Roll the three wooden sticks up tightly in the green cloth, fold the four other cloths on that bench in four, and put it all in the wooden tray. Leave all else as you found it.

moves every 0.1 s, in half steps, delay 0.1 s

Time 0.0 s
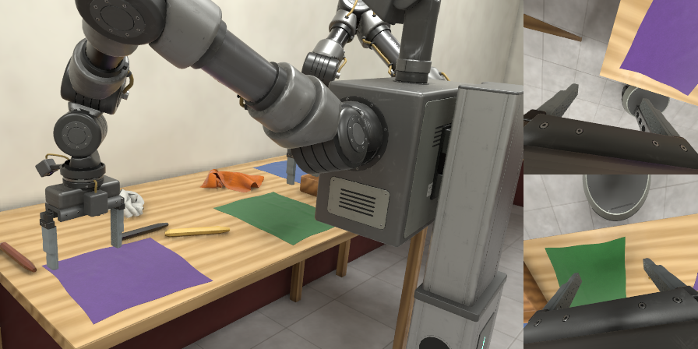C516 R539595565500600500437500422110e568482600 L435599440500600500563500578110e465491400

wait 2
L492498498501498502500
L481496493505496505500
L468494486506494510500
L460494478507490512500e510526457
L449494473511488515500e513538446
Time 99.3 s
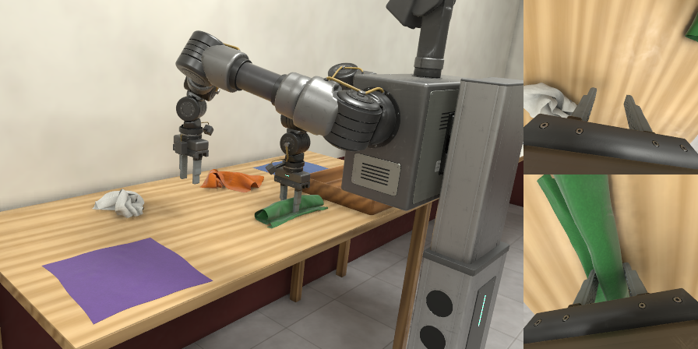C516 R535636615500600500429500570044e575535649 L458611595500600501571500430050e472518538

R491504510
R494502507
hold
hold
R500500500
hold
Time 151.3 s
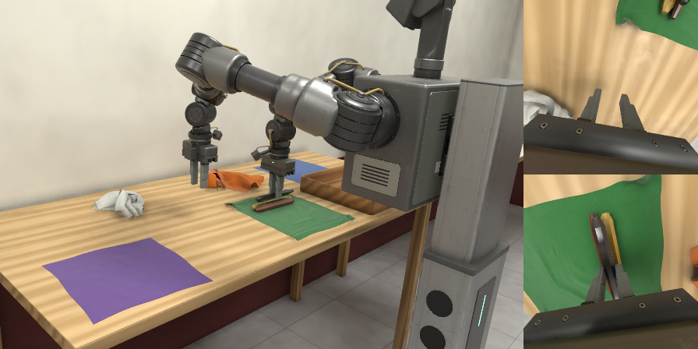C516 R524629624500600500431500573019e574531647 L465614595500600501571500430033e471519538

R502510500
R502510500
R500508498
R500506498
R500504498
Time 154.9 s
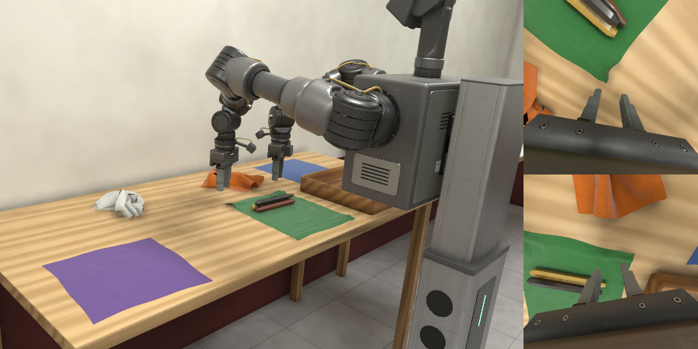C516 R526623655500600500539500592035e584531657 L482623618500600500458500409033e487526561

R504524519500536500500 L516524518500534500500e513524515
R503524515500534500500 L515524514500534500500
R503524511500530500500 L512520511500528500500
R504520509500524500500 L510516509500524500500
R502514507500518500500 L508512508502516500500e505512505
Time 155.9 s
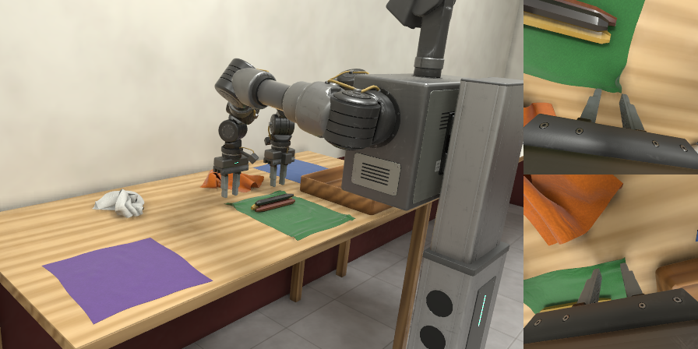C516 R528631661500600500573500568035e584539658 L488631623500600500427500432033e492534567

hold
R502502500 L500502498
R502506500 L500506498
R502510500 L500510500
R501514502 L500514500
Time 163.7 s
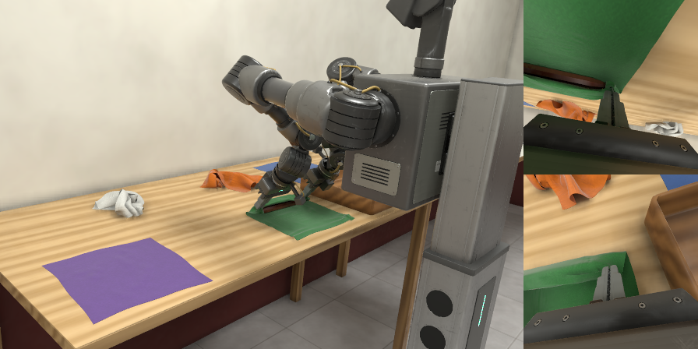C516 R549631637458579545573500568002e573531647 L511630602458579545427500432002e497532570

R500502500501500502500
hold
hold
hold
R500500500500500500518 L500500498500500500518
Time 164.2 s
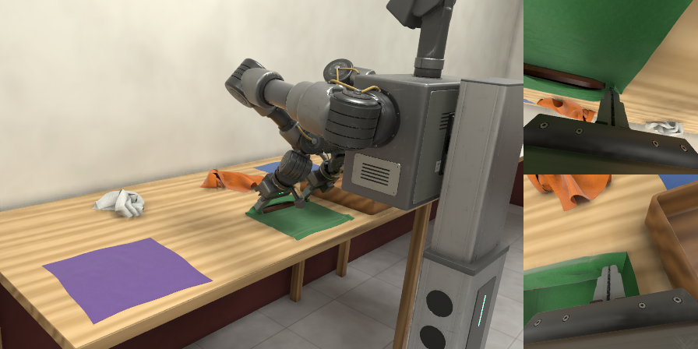C516 R549631637456577547573500568002e571532644 L510631602457577547427500432002e499533572

hold
L502500500
hold
R500498500
hold
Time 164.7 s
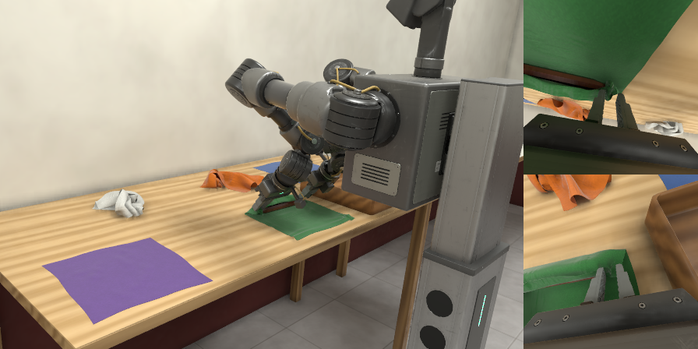C516 R549632637456577547573500568020e571532644 L511631602457577547427500432020e499533572

hold
hold
R500498498 L500496498
R505492497e490486483 L503492495e513482507
R510482492500500498503e484472473 L505482487500500500504e518470509
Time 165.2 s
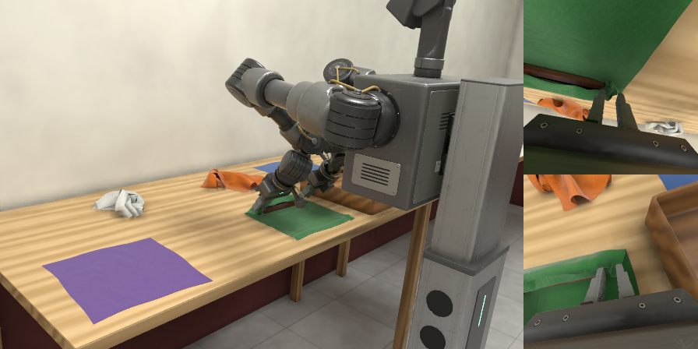C516 R549631637456577547573500568020e571531643 L511631602457577547427500432020e500532572

R516470485500498498500e480460464 L509468480501498496500e523456508
R514464485499492494506e498450483 L505464472500492490510e498448491
R506468485497482485500 L495468472499484479500
R496474491497474477504 L483476475497478470505
R489480493496470474500 L478482480498478467500
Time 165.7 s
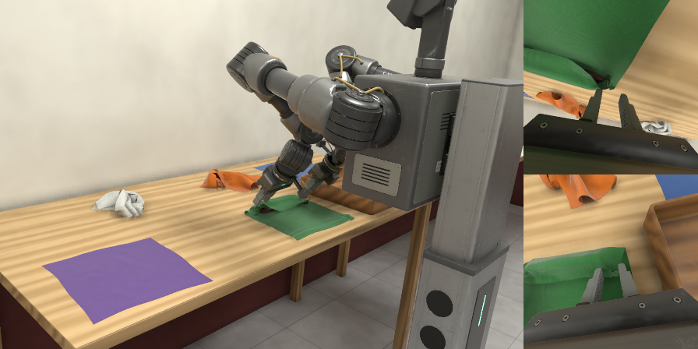C516 R552624633458580543567496574032e570522641 L511624596461581544432507427035e499523570

R485484494496470476503 L478484480498478467505
R485484494496470476500 L480484481498478467500
R487484495496472476503 L480482481498478467505
R487484495496472476500 L480484481498478467500
R487486493496470476504 L480486481497478468505
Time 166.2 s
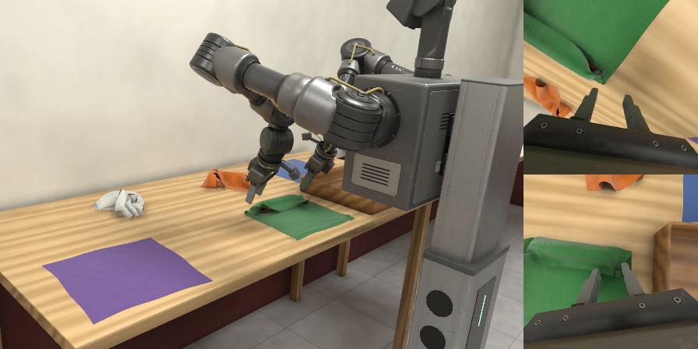C516 R548619632469590529542486590038e585515654 L505619591480591536455524414045e475519544

R487484495496470476500 L480488483499478469500
R485484494495470478503 L481492485499476471505
R485486494495470478500 L482500487496474472500
R485490494493470480500 L484506490494472474504e481508460
R484494498492470484500 L483510492496470476500
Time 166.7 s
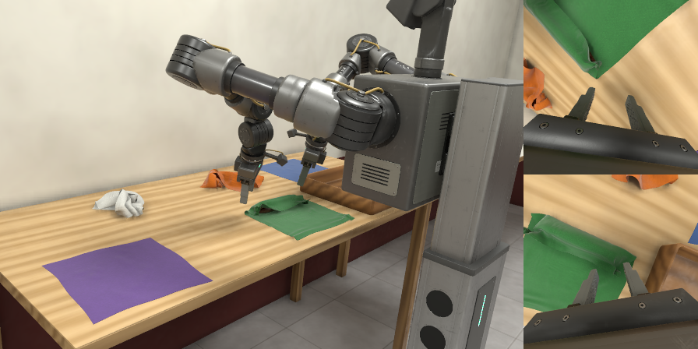C516 R545616631480596520517484597045e588512655 L501618587495595532479530407059e467520530

R482498498489468485504e504496501 L483510492495468478505
R482500498489466487500 L485512492495468478500
R481500495489466487500 L485510492494468476505
R481502495488468489500 L485512492494470476500
R480502497488468489504 L485512494495470478504
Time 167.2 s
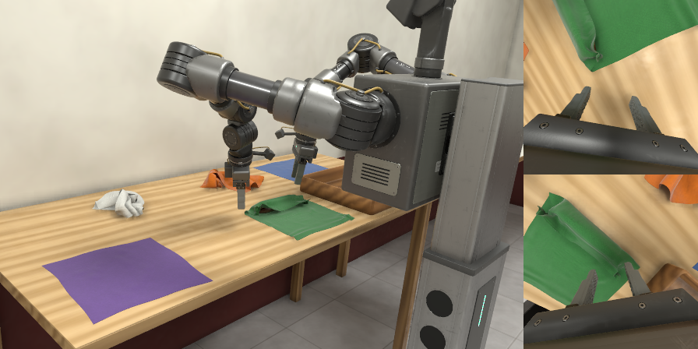C516 R540616630489599506487492599049e588511656 L497620585507596527511526404069e463524522

R480502497488466489500 L485512494495470478500
R481502495488466489500 L485512492495468478505
R481502495488466489500 L483510492495468478500
R480500497489468487504 L483510492496468476505
R480500497489468487500 L485512492494470476500e492518473
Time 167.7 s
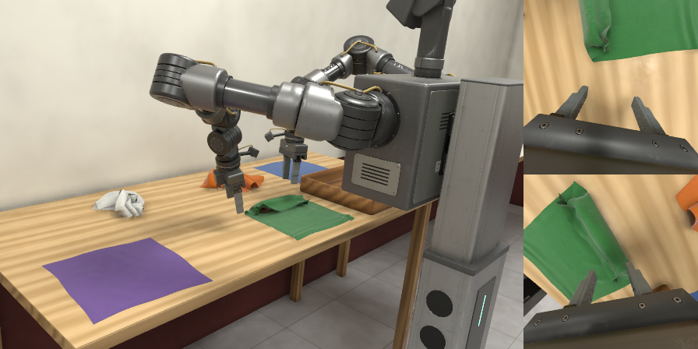C516 R535616629499600494458505591057e585513654 L493623584518595526541517411083e460529514

R483502496488468489500 L485512492495470478504e495516478
R484502496490470489500 L487510493495472480500
R484500498492474492503 L489508495496476483500
R488502497494478492500 L491506496497480485500
R492500498495484495500 L493506496498486489503
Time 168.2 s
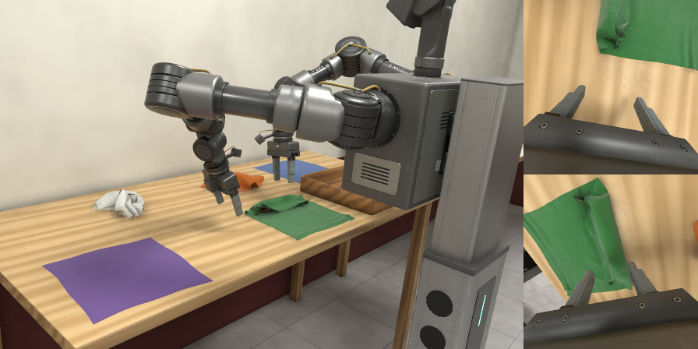C516 R531617628511598486438517576060e578515647 L490626582528592528563504423087e459534508

R496500499497490497500 L497504497498490493500
R498500500
R500500502498498500500 L500500500
L500500500500500500500
hold
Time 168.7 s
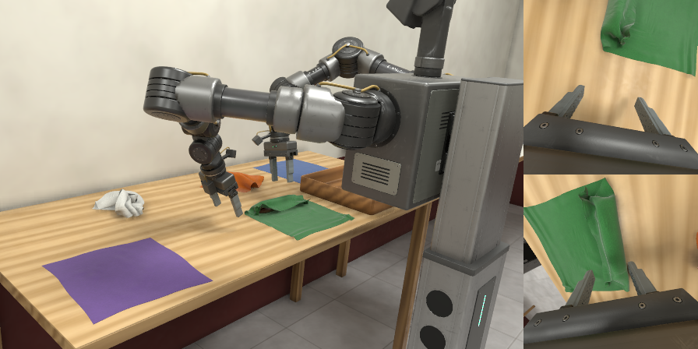C516 R530617628514598485433521572060e575515645 L489627582531591529568500427090e458536506

hold
R499504496503500503503
R498508491505500505510
R496516485510500509500
R493524480514500512510
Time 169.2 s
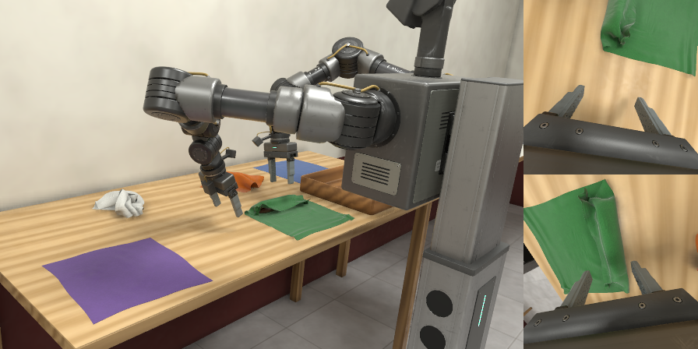C516 R529618627512598487433518572070e575515645 L489627581531591529568500427090e458536506

R492532475517500514500
R492536475517500516500
R494542482513500514500
R496546491
R500548498
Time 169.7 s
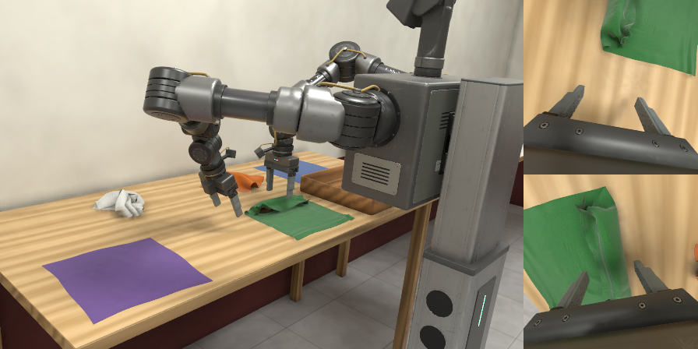C516 R527627622500600500432501573080e573519643 L489627581531591529568500427090e458536506

R500544500e496544507
R502536500e498542508
R502528500
R500516500
R500512498502500500496
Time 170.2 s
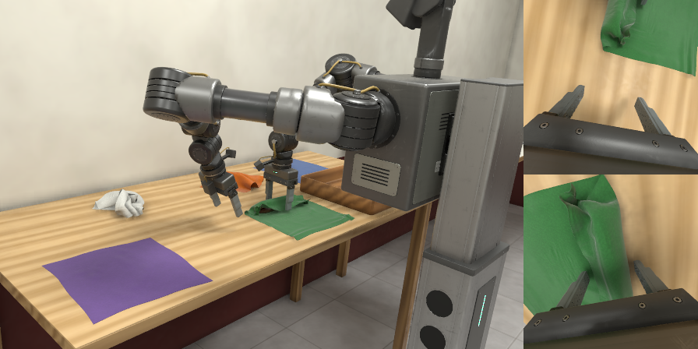C516 R528637622500600500432500573080e571529644 L489627581531591529568500427090e458536506

hold
R498502501
R497498503500500500496
R497498505
R497500505500500500496
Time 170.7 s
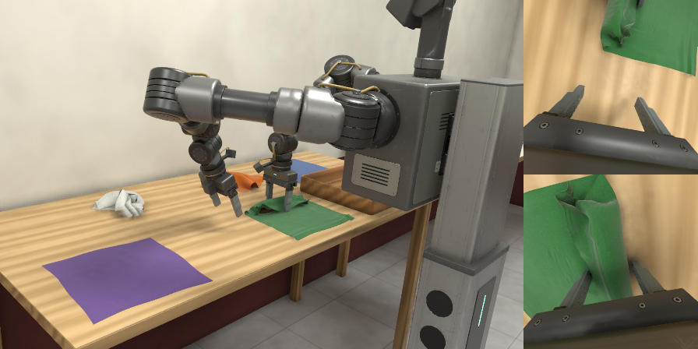C516 R527637622500600500432500573073e571529643 L489627581531591529568500427090e458536506

R495500505
R495500503500500500496
hold
R497500503500500500496
hold
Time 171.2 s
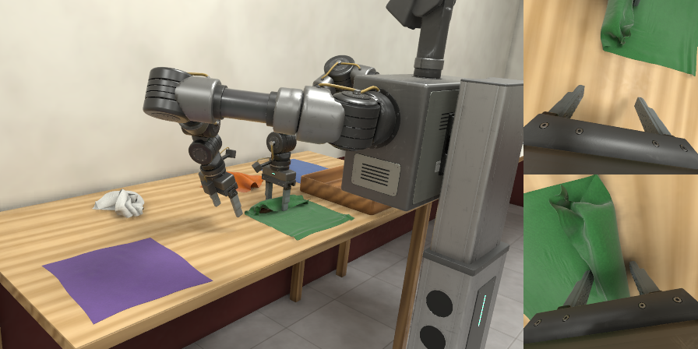C516 R526637623500600500432500573061e571529643 L489627581531591529568500427090e458536506

R498500501500500500496
R500500502
R500500502500500500496
hold
R500500500500500500496
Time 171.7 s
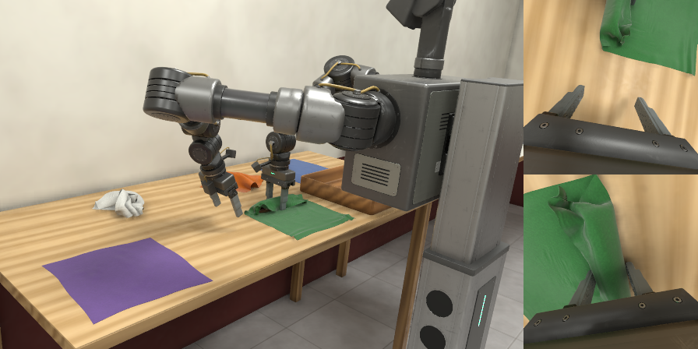C516 R526637623500600500432500573053e570530643 L489627581531591529568500427090e458536506

hold
R500500500500500500496
hold
R500500500500500500496
hold
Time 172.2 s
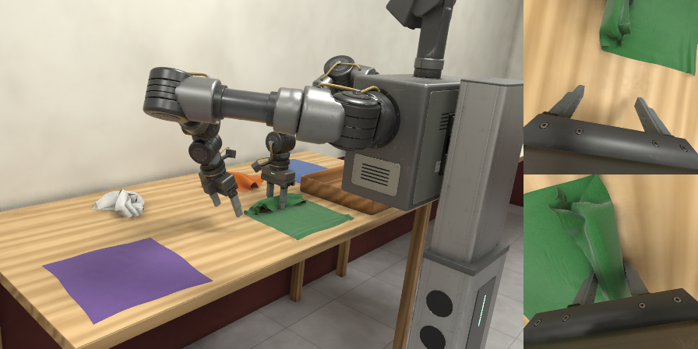C516 R525637623500600500432500573044e570530643 L489627581531591529568500427090e458536506

hold
R500500500500500500496
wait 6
R500500502
R497500503
R497500505
R495500505
hold
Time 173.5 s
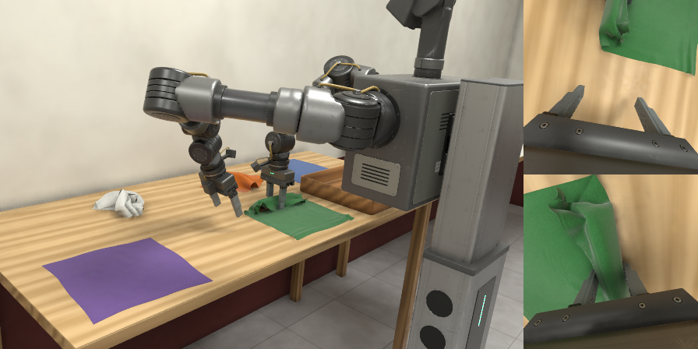C516 R525637624500600500432500573043e570530643 L489627581531591529568500427090e458536506

R497500503
R500500502500500502510
R500500502
R500500500500500500500
hold
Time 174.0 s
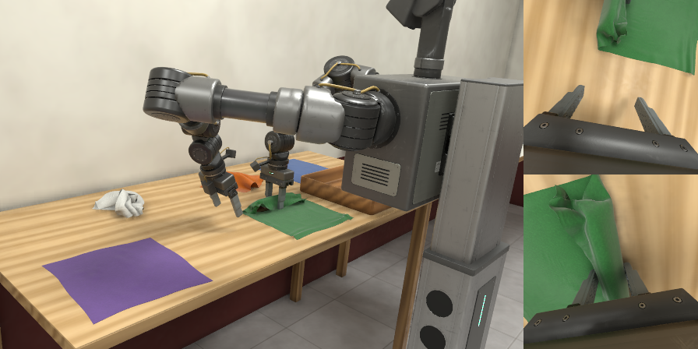C516 R524637625500600500432500573052e571530643 L489627581531591529568500427090e458536506

hold
R500498500499500498500
R500498500495500495500
R500496500490500491500
R502496500484500488500
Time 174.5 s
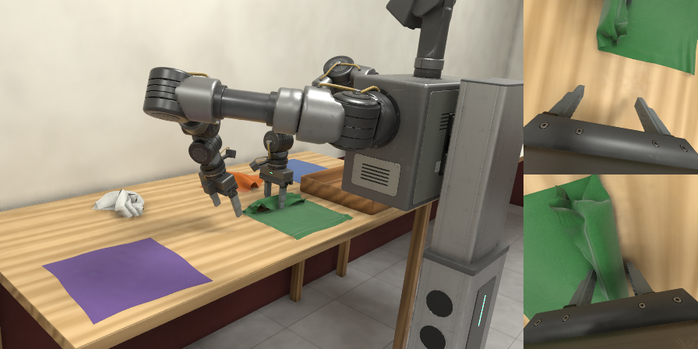C516 R524637625502600499432502573053e570530643 L489627581531591529568500427090e458536506

R502494500481500483500e493518494
R500492500478500480500
R500490500477500478500e480528479
R500490502479500478500
R498492501478500480500
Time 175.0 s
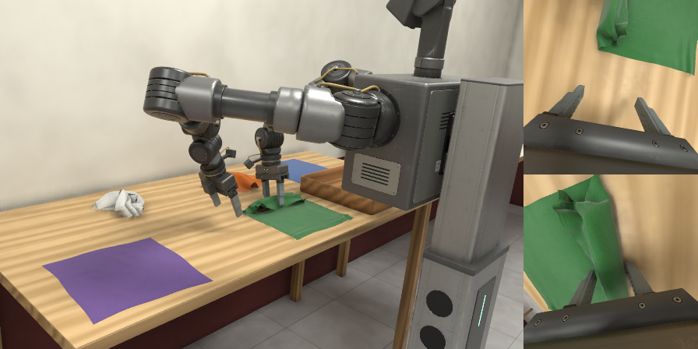C516 R524635625516597483434524571053e568534640 L489627581531591529568500427090e458536506

R498492501481500483500 L500498500
R500494502485500486500
R498494501488500489500
R498496501492500492500
R498498500495500495497
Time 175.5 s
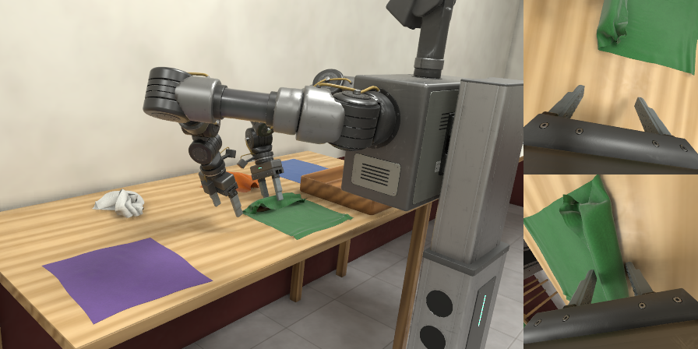C516 R524633625530590468439544566053e561541630 L489627581531591529568500427090e458536506

R500500500
R502502499498500500497
R502504499500500500497
R502504499500500500497
R500502500500500500497
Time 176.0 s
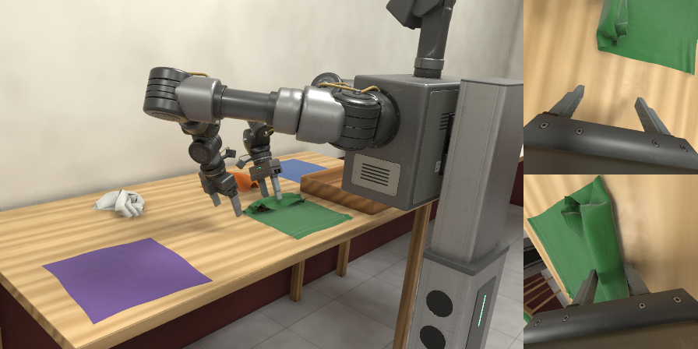C516 R524634625532588466440547565046e560543628 L489627581531591529568500427090e458536506

R500500500500500500497
R500500500500500500497
R502500500500500500497
hold
R500500500500500500497
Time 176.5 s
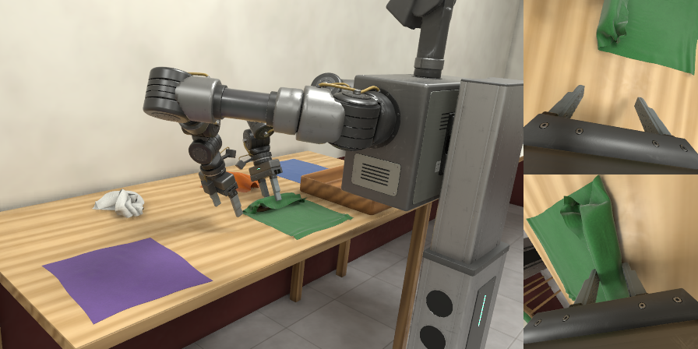C516 R524634625532588466440547565041e560543628 L489627581531591529568500427090e458536506

R500500500
R500502500500500500497
hold
R502502499500500500497
hold
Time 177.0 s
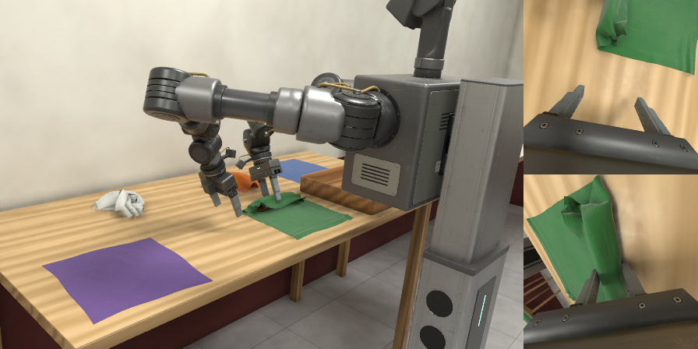C516 R524634625532588466440547565040e560543628 L489627581531591529568500427090e458536506

hold
R500500500
hold
R500500500502500500500
R502500499503500503500
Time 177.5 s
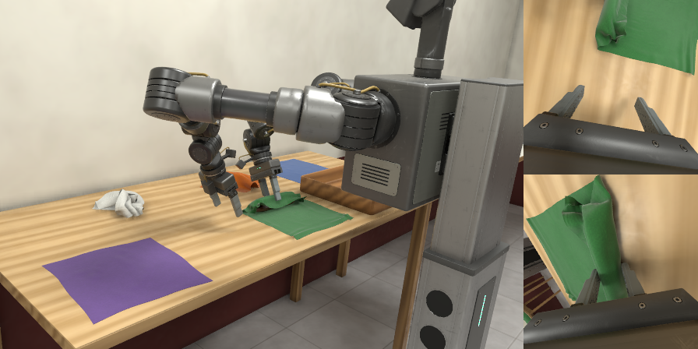C516 R524634625532588466440547565039e560542628 L489627581531591529568500427090e458536506

R504502499507500506500
R504500499510500509500
R502498499514500512500
R502496499515500514500
R502496499517500516500
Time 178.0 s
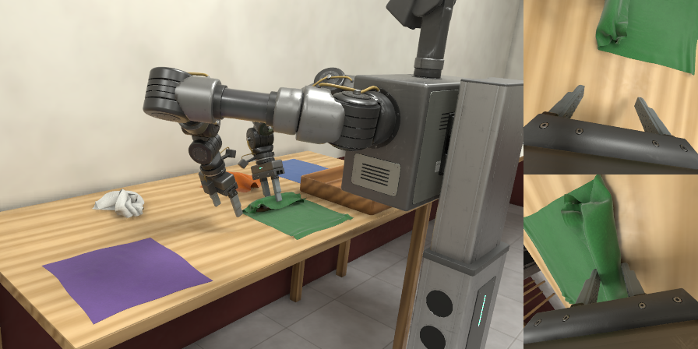C516 R524634625527592472437538568038e563538634 L489627581531591529568500427090e458536506

R503496497517500516500e529484542
R503496497517500516500
R503496497517500516500
R503496497517500516500
R503496497517500516500
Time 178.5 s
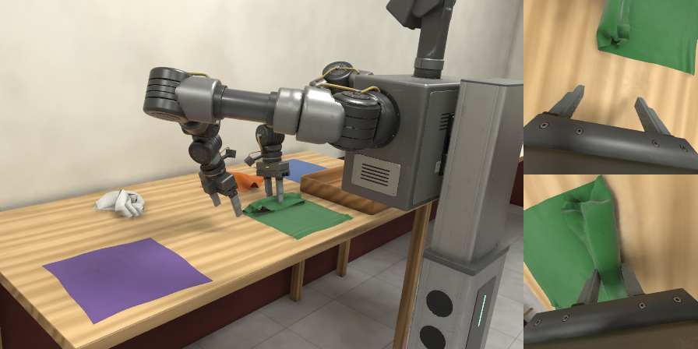C516 R525633624513598486433519572037e570534643 L489627582531591529568500427090e458536506

R505498497517500514500
R503498497517500514500
R503498497517500516500
R503498497517500516500
R505498497517500516500
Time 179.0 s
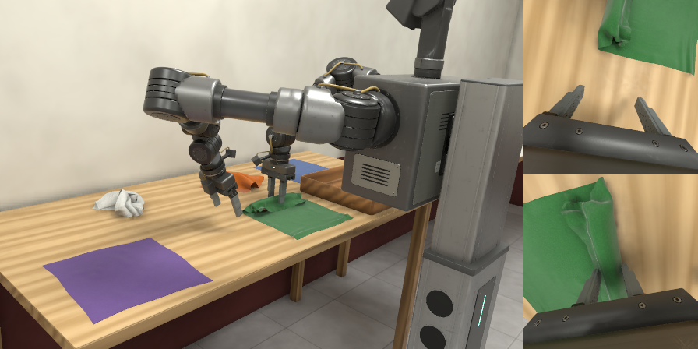C516 R525632623497600503432496573037e573530647 L489627581531591529568500427090e458536506

R505498495517500516500
R505498497517500514500
R503500497519500515500
R503500497519500515500
R505498497517500516500
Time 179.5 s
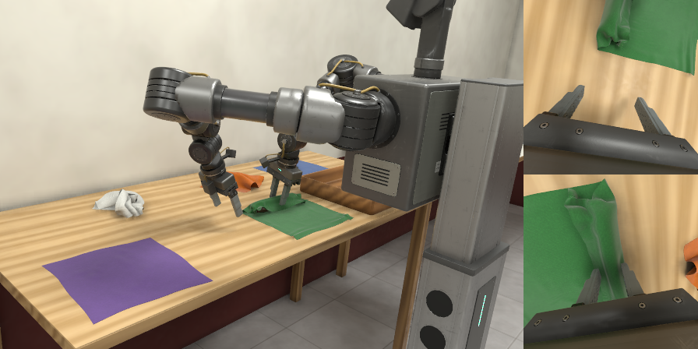C516 R526632623485598516434478571037e573529646 L489627581531591529568500427090e458536506

R505498497517500516500
R505498495517500516500
R503500495517500514500
R503498497517500514500
R503498497519500517500
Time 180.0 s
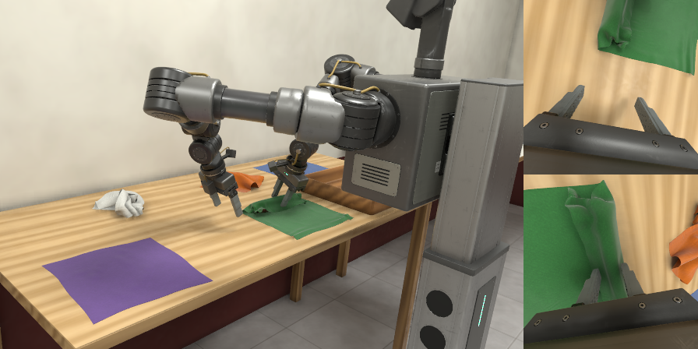C516 R527632622472591530438458567037e569529641 L489627582531591529568500427090e458536506

R505500495519500517500
R505500497517500514500
R505500497517500514500
R505500497519500515500
R505500495519500517500
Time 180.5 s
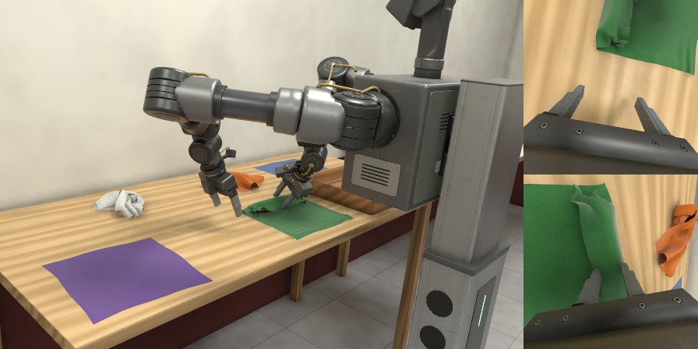C516 R528631621458579544446439558037e561532629 L489627581531591529568500427090e458536506

R505500497517502516500
R503500497515500514500
R500500498512500511500
R500500500509500506500e485508461
hold
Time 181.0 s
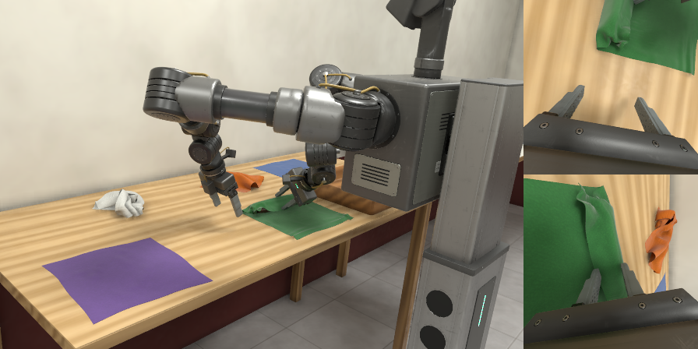C516 R529632620450568553454427550037e555537617 L489627581531591529568500427090e458536506

R499500504501500502500
hold
hold
hold
hold
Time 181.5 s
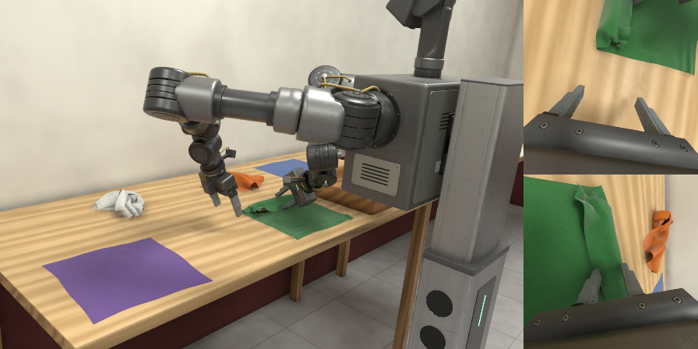C516 R529632620449567554455425549037e555537616 L489627581531591529568500427090e458536506

hold
R502498499500500498500 L501500502
R505496497497500495503 L505500505498500501496
R505494495492500492500 L510498511497500505500
R507490496488500489504 L515498516494500509492
R509488498483500484500 L520498519491500510500
R512484501480502481500 L521498522489500510496
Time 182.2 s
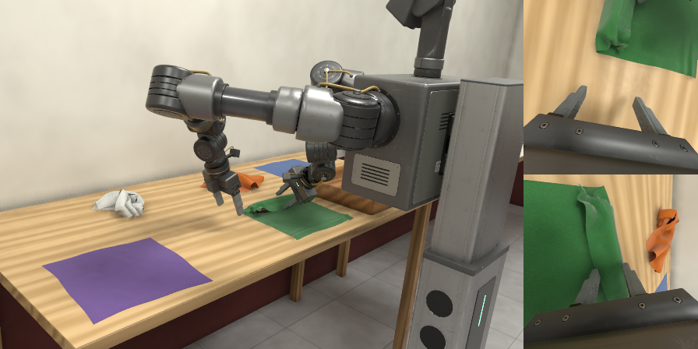C516 R530630619453573550450431553041e557533620 L491627584527593526568500427082e459535510

R512482501478502480500 L521496522489500510500
R514480503478500480504 L521496524491500510495
R515482506478500480500 L521498522491500510500
R517482508480500483500 L521498522489500512496
R519486513478500482500 L521498522489500512500e526480562
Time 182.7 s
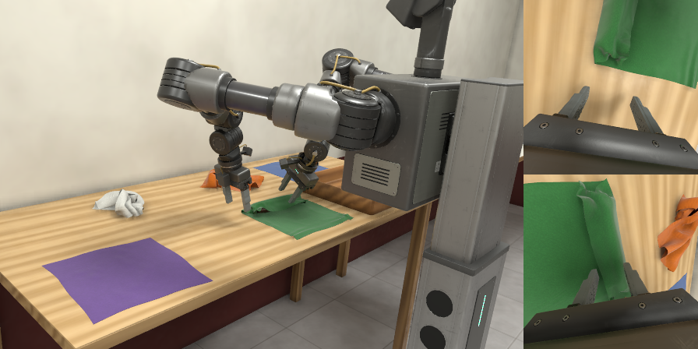C516 R533626620468587536441452564045e567524637 L496626589519597518568500427069e463532524

R522488520478500480504 L521496524491500512496e528480560
R528494529478500480500 L521498522491500510500e529484557
R532502537480500481503 L521498522489500510496
R537506542480500483500 L520498521489500510500
R537506544480500483500 L521496522491500512497
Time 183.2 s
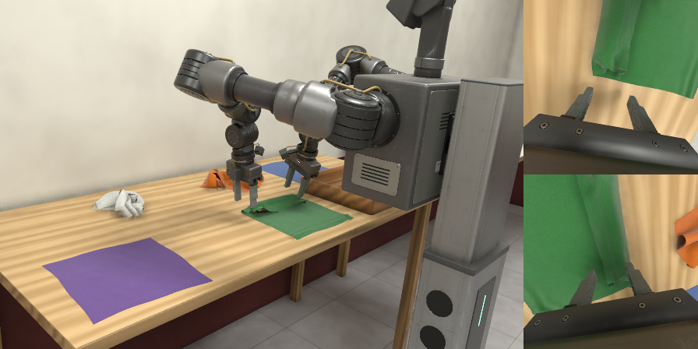C516 R540624627483597519434474571052e580521652 L502625595510599509568500427061e470528539

R535506542480500483500 L520498521491500510500
R532504539481500483503e542500531 L520498519491500510500
R525504531485500486500 L515498514492500508500
R519502523490500489500 L512498511495500505497
R513502515493500494500 L506500508497500503500
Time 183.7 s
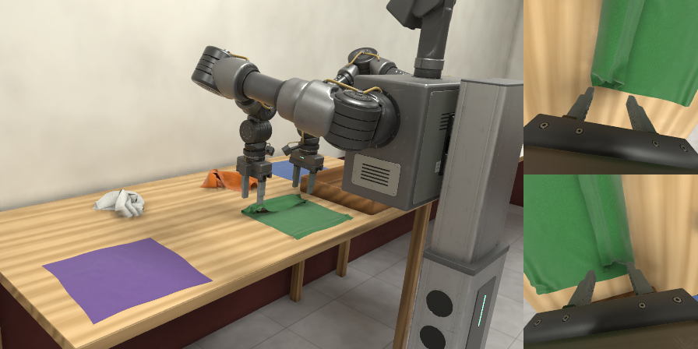C516 R548626637497600503432496573055e593522662 L506625600501600501568500427055e479526552

R508500508495500495500
R505500505 L502500500500500502500
hold
hold
hold
R505500495 L505500495
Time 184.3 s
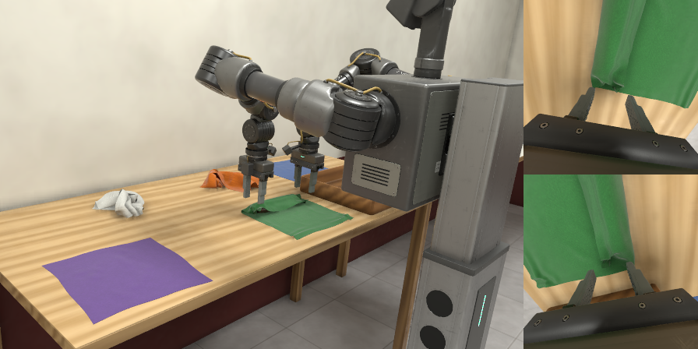C516 R549626638500600501432499573055e594522663 L507625601500600500568501427055e481526554

R511500488500500500496 L511500488500500500496
R522500479 L523500475
R530498468500500500494 L533500465500500500492
R541498459 L544500455
R546498454500500500496 L547500450500500500496e499496498
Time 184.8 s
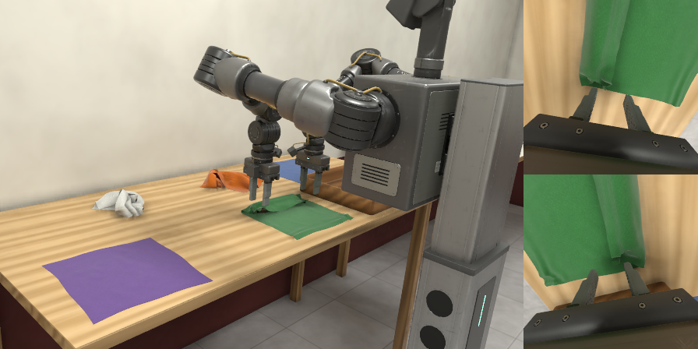C516 R554626633500600501432499573047e595522664 L512625595500600500568501427047e480526553

R551500453 L550502446e500494500
R551500453500500500496 L552502447498500500496
R549500452 L552500447
R549500452498500500496 L550500446500500500496
R549504452e482502487 L551504444
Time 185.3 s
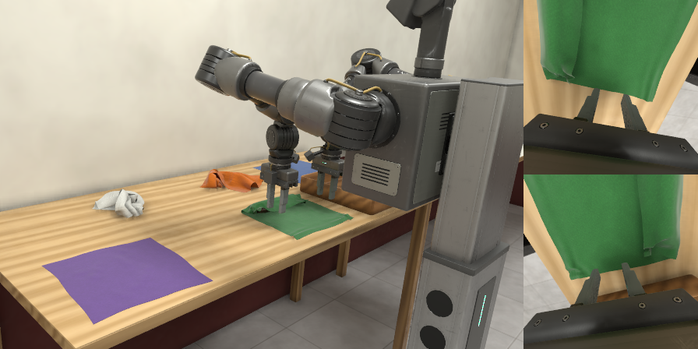C516 R567626622499600501432499573035e595522664 L525625582499600500568501427035e480525554

R546510454 L550510446
R539522460 L544520455
R530534468 L533532465
R522536479 L525536475
R516530483 L517534481
